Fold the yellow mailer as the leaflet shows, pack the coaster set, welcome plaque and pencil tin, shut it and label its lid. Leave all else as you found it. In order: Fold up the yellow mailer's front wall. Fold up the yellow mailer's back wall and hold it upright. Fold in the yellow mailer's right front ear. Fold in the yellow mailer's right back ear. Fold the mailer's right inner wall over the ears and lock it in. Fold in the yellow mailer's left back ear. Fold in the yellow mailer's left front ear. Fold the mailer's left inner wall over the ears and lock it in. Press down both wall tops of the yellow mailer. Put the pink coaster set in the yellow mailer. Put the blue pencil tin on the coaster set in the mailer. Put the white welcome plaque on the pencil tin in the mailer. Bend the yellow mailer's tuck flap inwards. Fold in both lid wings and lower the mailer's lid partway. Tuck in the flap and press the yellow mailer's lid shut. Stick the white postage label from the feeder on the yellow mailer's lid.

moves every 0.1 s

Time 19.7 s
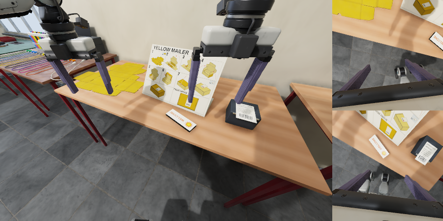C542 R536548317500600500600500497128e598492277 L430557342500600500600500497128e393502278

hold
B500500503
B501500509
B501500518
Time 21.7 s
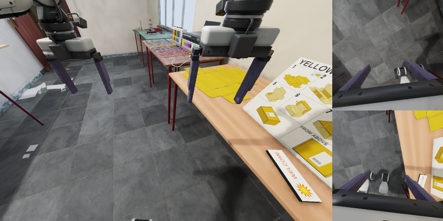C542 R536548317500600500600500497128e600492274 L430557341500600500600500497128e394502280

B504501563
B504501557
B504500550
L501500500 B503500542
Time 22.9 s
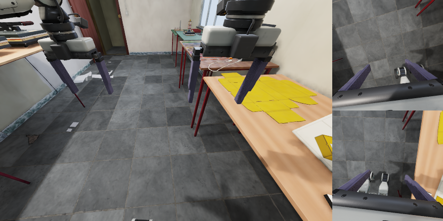C542 R536548317500600500600500497128e598492276 L430557342500600500600500497128e393502277

B526500499
B532500499
B538500498
B543500498
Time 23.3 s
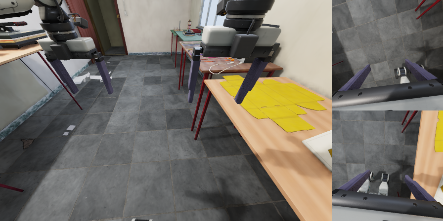C542 R536548317500600500600500497128e598492275 L430557342500600500600500497128e393502275

B547500498
B552500498
B556500497
B559499497
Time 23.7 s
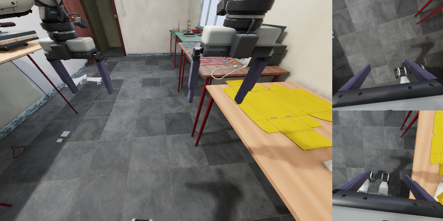C542 R536548317500600500600500497128e598492277 L430557342500600500600500497128e393502278

B563499497
L500500500 B566500497
B568500497
B569500497
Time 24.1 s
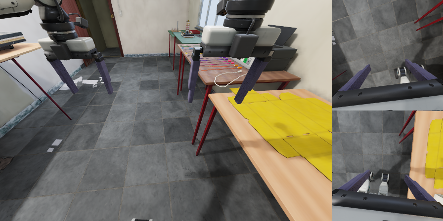C542 R536548317500600500600500497128e598492273 L430557342500600500600500497128e393502274

B570500497
B571500496
B571500496
B570500497
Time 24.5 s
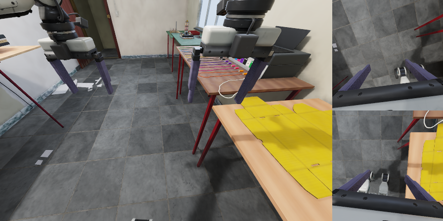C542 R536548317500600500600500497128e598492273 L430557342500600500600500497128e393502274

B569500497
B567499497
B565499497
B562500497
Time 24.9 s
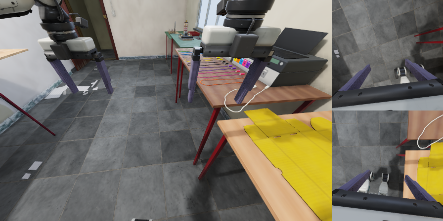C542 R536548317500600500600500497128e598492277 L430557342500600500600500497128e393502278

B559500497
B555500497
B551500498
B546500498
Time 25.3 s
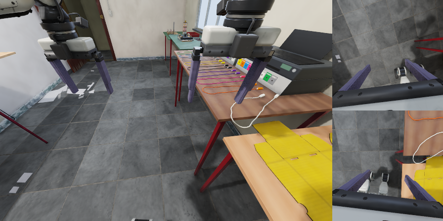C542 R536548317500600500600500497128e598492274 L430557342500600500600500497128e393502275

B541500498
B536500498
B530500499
B524500499
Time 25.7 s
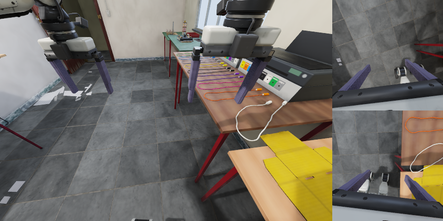C542 R536548317500600500600500497128e598492277 L430557342500600500600500497128e393502278

B519500499
B513500499
B506500500
B501500498
